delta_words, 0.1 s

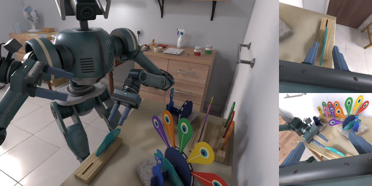R -211 222 455, 90 38 21, 19 9 -98, 110. L -85 406 531, -38 58 -72, -89 -1 46, 36. Base. Camera 506, 1 47 88, 100 -1 0

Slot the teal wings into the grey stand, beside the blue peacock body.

L down 2 near 1 B500500500
